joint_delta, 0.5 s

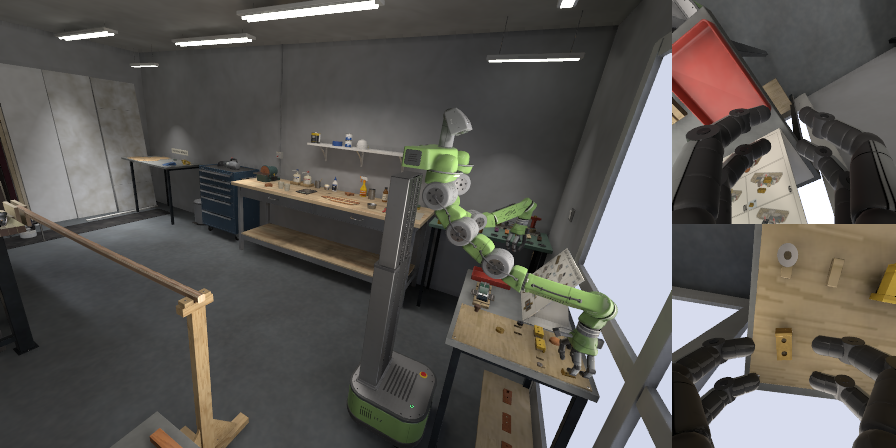R joints 9 43 5 42 145 109 35, 642 -284 34, -1 1 -100, -19 98 1, 47, tips 19 -31 131, 18 31 131, -18 31 131, -18 -31 130. L joints 38 -3 72 46 117 151 -43, 442 475 176, 0 0 -100, 54 84 0, 26, tips 18 21 146, 18 -21 147, -18 -21 147, -18 21 147. Torso joints 835. Base. Camera 278 -1432 766, -44 84 -32, 87 49 8

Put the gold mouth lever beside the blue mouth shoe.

R500508485489514469516501t500500500i500500500m500500500r500499500 L500501500499500500500499t500500500i500500500m500500500r500500500 B500500500
